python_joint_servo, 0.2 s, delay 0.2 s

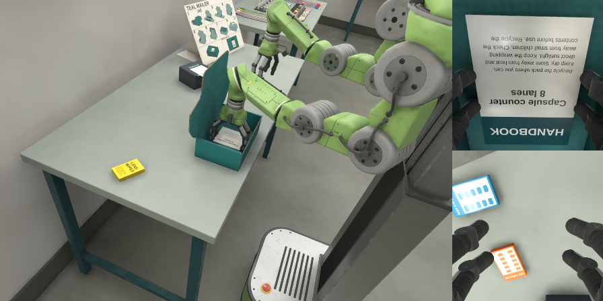R joints 28 -13 85 35 53 -138 -47, 467 -403 941, 0 0 -100, 31 95 0, 75, tips 19 -46 147, 18 45 146, -18 45 147, -18 -45 147. L joints -32 -4 66 29 36 -111 69, 471 -48 818, 0 0 -100, -100 -2 0, 100, tips 18 59 147, 18 -58 147, -18 -58 147, -18 58 147. Torso joints 728. Base. Camera 247 797 1506, 20 -74 -65, -92 -37 13
right.servo_j([0.489, -0.224, 1.489, 0.619, 0.919, -2.408, -0.827])
right.gripper.move(0.075)
right.move_thumb(0.019, -0.046, 0.147)
right.move_index(0.018, 0.045, 0.146)
right.move_middle(-0.018, 0.045, 0.147)
right.move_ring(-0.018, -0.045, 0.147)
left.servo_j([-0.563, -0.065, 1.155, 0.499, 0.627, -1.939, 1.209])
left.gripper.move(0.100)
left.move_thumb(0.018, 0.059, 0.147)
left.move_index(0.018, -0.058, 0.147)
left.move_middle(-0.018, -0.058, 0.147)
left.move_ring(-0.018, 0.058, 0.147)
torso.move(0.728)
base.move(0.000, 0.000, 0.000)

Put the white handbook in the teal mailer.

right.servo_j([0.489, -0.222, 1.488, 0.618, 0.919, -2.408, -0.827])
right.move_thumb(0.019, -0.045, 0.147)
right.move_index(0.018, 0.046, 0.146)
right.move_ring(-0.018, -0.045, 0.146)
left.servo_j([-0.560, -0.062, 1.151, 0.499, 0.624, -1.935, 1.205])
left.gripper.move(0.105)
left.move_thumb(0.018, 0.061, 0.147)
left.move_index(0.018, -0.061, 0.147)
left.move_middle(-0.018, -0.060, 0.147)
left.move_ring(-0.018, 0.061, 0.147)
